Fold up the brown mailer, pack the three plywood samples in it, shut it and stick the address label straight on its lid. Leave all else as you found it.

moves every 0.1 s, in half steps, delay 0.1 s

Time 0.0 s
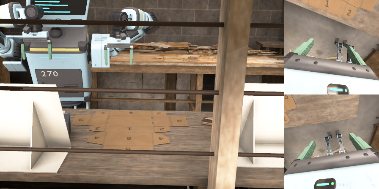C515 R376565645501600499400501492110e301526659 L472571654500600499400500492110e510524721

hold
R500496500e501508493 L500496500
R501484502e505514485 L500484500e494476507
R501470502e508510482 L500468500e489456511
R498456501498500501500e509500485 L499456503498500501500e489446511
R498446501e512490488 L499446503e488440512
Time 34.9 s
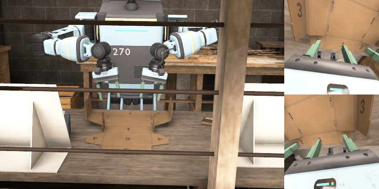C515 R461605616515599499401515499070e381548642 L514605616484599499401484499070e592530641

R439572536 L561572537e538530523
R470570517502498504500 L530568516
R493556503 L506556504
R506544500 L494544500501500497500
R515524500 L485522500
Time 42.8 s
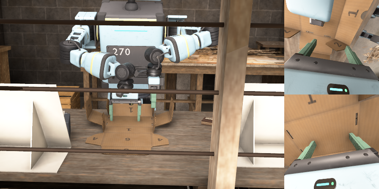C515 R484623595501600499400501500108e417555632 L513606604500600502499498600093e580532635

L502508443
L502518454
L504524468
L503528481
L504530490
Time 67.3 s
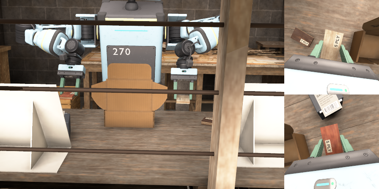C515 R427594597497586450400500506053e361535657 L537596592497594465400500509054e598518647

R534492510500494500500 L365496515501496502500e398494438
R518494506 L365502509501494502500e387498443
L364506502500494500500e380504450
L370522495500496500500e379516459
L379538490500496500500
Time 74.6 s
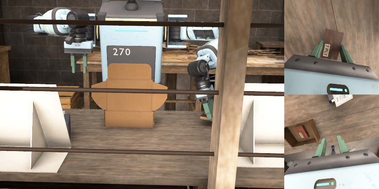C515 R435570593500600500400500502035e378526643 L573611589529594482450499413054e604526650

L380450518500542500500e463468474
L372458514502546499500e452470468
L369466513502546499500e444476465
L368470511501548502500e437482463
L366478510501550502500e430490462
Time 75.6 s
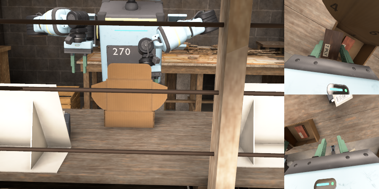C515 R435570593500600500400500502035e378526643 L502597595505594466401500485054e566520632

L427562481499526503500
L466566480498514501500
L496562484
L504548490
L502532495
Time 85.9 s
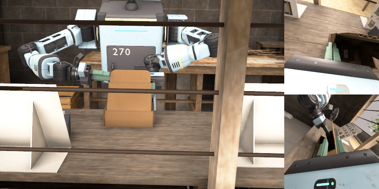C515 R469576606599506492499428431015e361563665 L511595597497550413400502504002e586544638

R530504498500500500484
R514502498
hold
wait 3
L500500500500500500500
hold
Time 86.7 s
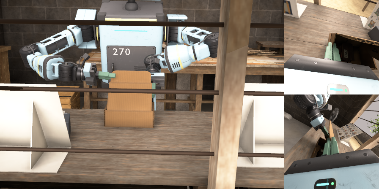C515 R472576605600506492498428431001e363564663 L512596597497550413400501504002e586545638

L499500498
hold
L500500500500500500500
hold
hold
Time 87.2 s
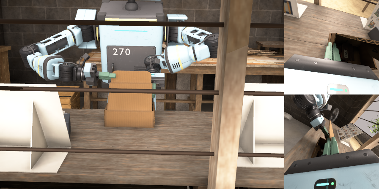C515 R472576605600505492499428431001e363564663 L512596597497549413400501503002e586545638

hold
hold
L499500498500500500516
hold
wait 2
L499496509506500498500
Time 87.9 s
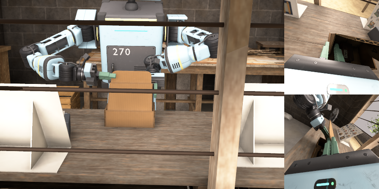C515 R472576605600506492498428431001e363564663 L512596597497549413400501504018e586545638

L497488525508500499500
L503476533511510495540
L516470532522530484540e551442524
L523472523531548476540e569416541
L525480513534556473540
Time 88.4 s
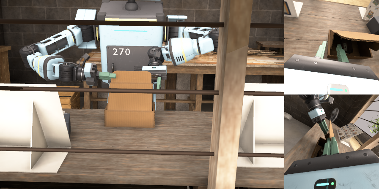C515 R473576605600506492498428431001e363564663 L514590605487564424404510525049e595533643

L524486505536558472540
L517490499534556473540e527426534
L507492497532554474532e498426516
L502494495530552474500e481444501
L497496493530552472500
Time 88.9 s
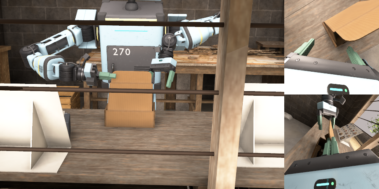C515 R473576605600506492499428431001e363564663 L518586605476588458434517573110e601514650

L493504494532554472500
L492500492533556471500e452506464
L488500492537562469500e441534451
L482500492540568466500e416528444
L452498494530554474500
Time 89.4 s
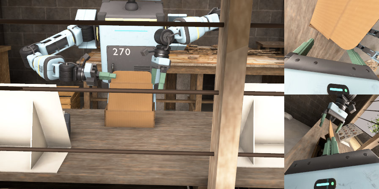C515 R473576605600506492499428431001e363564663 L515586602492600500488499599110e585516639

L420500496518530486500
L414504501508512492500
L427508507501504497500e430502482
L453512511
R500502500 L475512513
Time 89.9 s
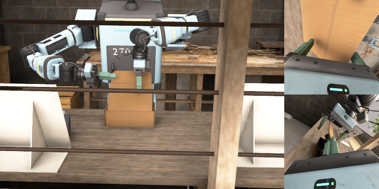C515 R473576605600506492499428431001e363564663 L496588604500600509502491600110e564518632

R499506503483500501500 L490512508
R500510506463500500500 L496504502
R501516508442500500500
R501520508425500501500
R500524506414502501500
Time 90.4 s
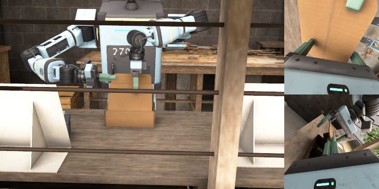C515 R473579607600503491500406465001e364571667 L494589605500600509501491600110e563518632

R501524502409502501500
R501526497407500500500 L501500497
R501526493407500500500 L500502496500500500494
R501522493418502500500 L500504489497500499500
R501518491431502501500 L500504485494500500482
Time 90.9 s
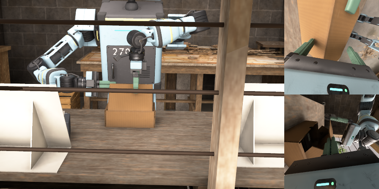C515 R473586607600496491501411546001e370586672 L494589603500600508502492600104e562519632

R500514494448500500500 L500504485492500501500
R500508494465500499500 L499504487491500499485
R501504497482500499500 L500504489
hold
hold
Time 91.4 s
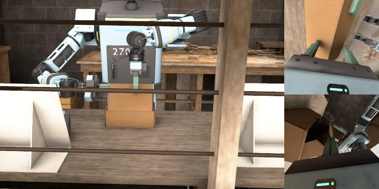C515 R473588605600494492501428569001e374590673 L494590600500600502501498600076e562519632

R500500500499500498511 L500500500
R501496502
R498494505
R485496506
R467500503498500501500
R448508496491494515500
R437516489483486531500
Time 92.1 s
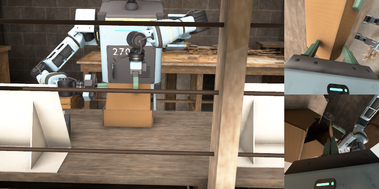C515 R468588606600496493502428570011e370587675 L494590600500600502502498600076e562519632

R449522476474478552500
R470530465468470568500
R484532457462468574500
R492532456461468577500
R500528454461468579500
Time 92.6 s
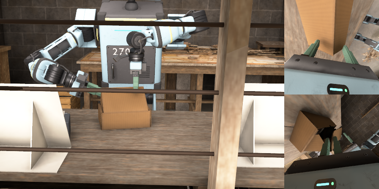C515 R458595598586550509515458589013e371568656 L494590600500600502502498600076e562519632

R507524449461468579500
R514522451464470574500
R518520456466474564500
R514528470476482542500
R510540487491492519500
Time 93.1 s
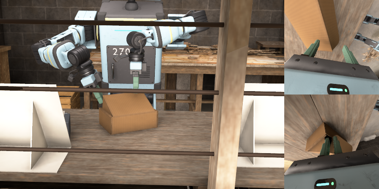C515 R461601586534594501504497600013e389554639 L495590600500600502502498600076e562519632

R505542496496498506500
R503530501
R501520502500500500500
hold
hold
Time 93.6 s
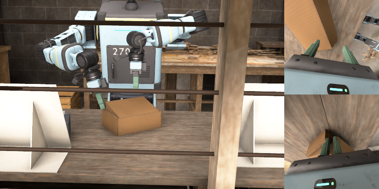C515 R461606585530596498502501600013e390556639 L494590601500600502502498600076e562519632

hold
hold
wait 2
L500500496
hold
L501500497
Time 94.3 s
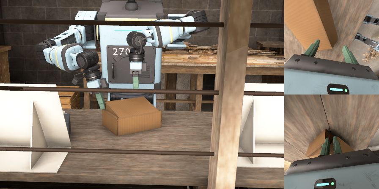C515 R461606585530595498502502600013e390556639 L495590600500600502502498600076e562519632

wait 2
L497502473493472499500
L493506447486442497500e473490498
Re501500497 L492508438483434496500
L494508444482438494489
L499512461472460490500
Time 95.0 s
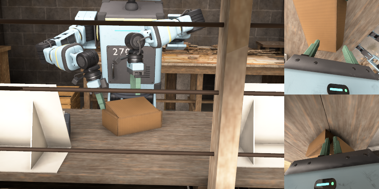C515 R461606585530595498502502600013e390555639 L493591590504600493462508592076e555518631

L501516482462488481485
L501518497460500478500
L498520501461500479495e457474507
L498522501466500482500
R501516502 L498526501474500485500
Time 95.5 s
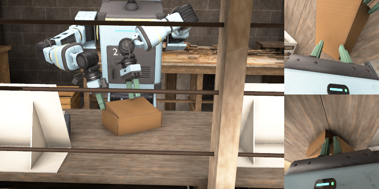C515 R461606585529596498501502600013e390555639 L493595587521589460456545578051e545511632

L496530502482500488500
L495534504491502493500
L493530509511502506500
L493516509531500517507
R507496501 L493508514540500522500
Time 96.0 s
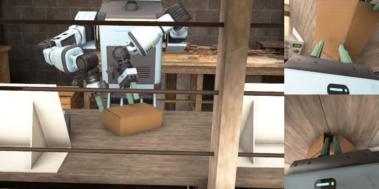C515 R461609585529596499502500600012e390556639 L492600588525586456458550576051e544514632

L491508515540500524506
L493508509537500521500
L496512506534500518500e524528496
L498518505526500515500
L498518505521500513500
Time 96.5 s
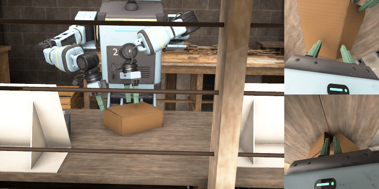C515 R461608585529596499502500600012e390555639 L491602591506599488452513587063e552522630

L498522505517500510500
L499518503514500507500
L500516500
L500518500
hold
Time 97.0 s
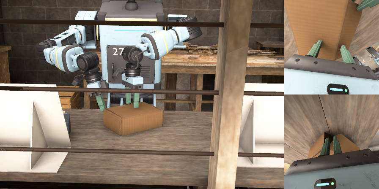C515 R461608585529596499502500600013e390555639 L490605592500600499452500588062e553527630

hold
R501482497
R500462496500496500500
R509454479499476498500
R511468465502454499500
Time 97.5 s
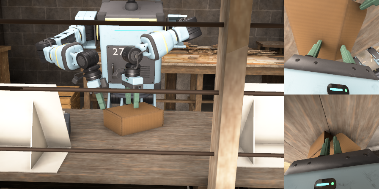C515 R461603585529596500498500600012e392552637 L490605592500600499452501587062e553527629

R514486455502442499500
R516496450502438499500
R512510456502446499500
R510522466500458500500
R504530479498474501500 L500514500
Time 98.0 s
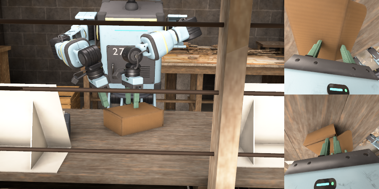C515 R465601573525595516449499586012e415549631 L490605592500600499452501587062e553526629

R501530491498490501500 L500510500
R498522496 L500508500
R498510496500500500500
hold
hold
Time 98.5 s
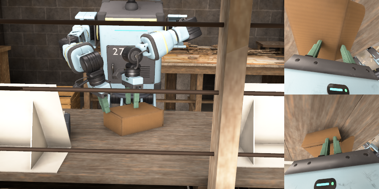C515 R466605571524596517442500581012e419549631 L490605592500600499452501587063e553527629

R495508509500508500500 L500510506503506501500
R491508519498514501500 L501510513503514501500
R486510534501520502500 L501510519502520499500
R485508543501524502500 L506510524502524499500
R484508550501528502500 L506510526503526501500
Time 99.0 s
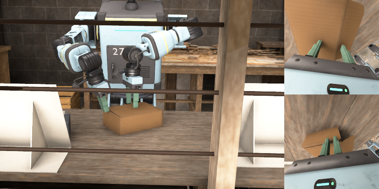C515 R464605576526596514452501588013e405552633 L490605594500600499462501592063e555526630

R484508556501530502500 L505508528504528498500e512494502
R486508560501532502500 L505508528504530498500
R487508562501532502500 L505510528504532498500
R490508560503532501500 L506510526502532499500
R492508558503530501500 L506510526502530499500
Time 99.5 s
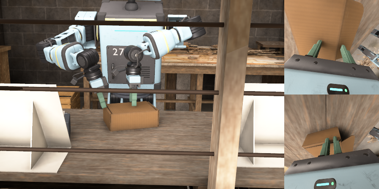C515 R461605591529596505479501598012e386555641 L491605601500600499489501599063e559525630

R494508552503528501500 L505508522504528498500
R496508547501526502500 L506508519504524498500
R497508540501520502500 L504508516504520498500
R498506531503516501500 L505510513502516499500e500498500
R499506518 L503510507502508499500
